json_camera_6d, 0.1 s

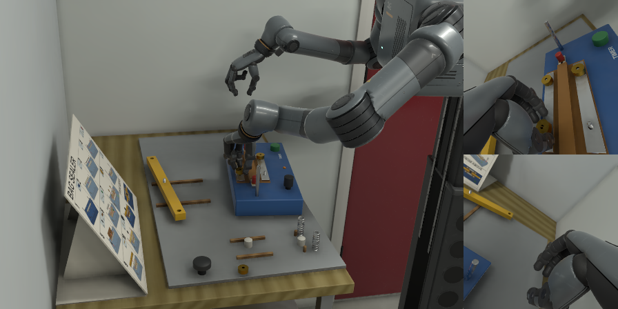R 34 -202 1861, -4 90 44, -100 -2 -4, 27, tips 17 25 123, 25 68 124, 6 69 124, -13 40 66. L 27 33 1638, -2 90 43, 52 38 -77, 26, tips 17 -26 123, 25 -68 125, 6 -68 125, -13 -40 65. Base. Camera 840, 3 -90 -44
{"right": {"position": [0.034, -0.202, 1.861], "rotation": [0.027, 0.443, -0.896, -0.999, -0.021, -0.041], "gripper": 0.027, "thumb": [0.017, 0.025, 0.123], "index": [0.025, 0.068, 0.124], "middle": [0.006, 0.069, 0.124], "ring": [-0.013, 0.040, 0.066]}, "left": {"position": [0.027, 0.033, 1.638], "rotation": [0.854, -0.206, 0.477, 0.520, 0.377, -0.767], "gripper": 0.026, "thumb": [0.017, -0.026, 0.123], "index": [0.025, -0.068, 0.125], "middle": [0.006, -0.068, 0.125], "ring": [-0.013, -0.040, 0.065]}, "base": [0.000, 0.000, 0.000]}

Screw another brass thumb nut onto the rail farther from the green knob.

{"right": {"position": [0.034, -0.202, 1.862], "rotation": [0.027, 0.443, -0.896, -0.999, -0.021, -0.041], "gripper": 0.027, "thumb": [0.017, 0.025, 0.123], "index": [0.025, 0.069, 0.124], "middle": [0.006, 0.069, 0.124], "ring": [-0.013, 0.040, 0.066]}, "left": {"position": [0.025, 0.034, 1.638], "rotation": [0.572, -0.338, 0.748, 0.820, 0.265, -0.508], "gripper": 0.026, "thumb": [0.017, -0.026, 0.123], "index": [0.025, -0.068, 0.125], "middle": [0.006, -0.068, 0.125], "ring": [-0.013, -0.040, 0.067]}, "base": [0.000, 0.000, 0.000]}
